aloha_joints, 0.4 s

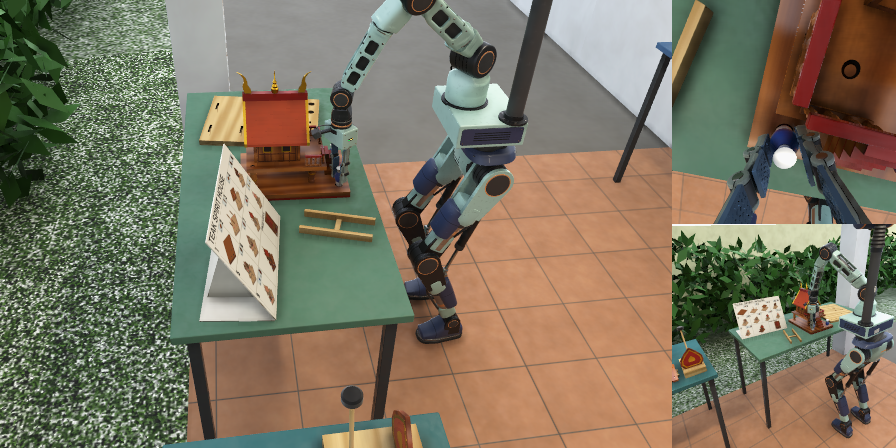R joints -29 44 -20 117 33 26 -44, 443 87 805, -1 -1 -100, 47 -88 0, 30. Torso joints 376. Base. Camera 740 1666 1903, -14 -76 -63, -99 15 4
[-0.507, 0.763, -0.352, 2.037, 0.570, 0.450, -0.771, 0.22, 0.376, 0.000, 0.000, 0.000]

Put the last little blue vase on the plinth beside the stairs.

[-0.488, 0.787, -0.331, 2.032, 0.582, 0.425, -0.783, 0.00, 0.376, 0.000, 0.000, 0.000]
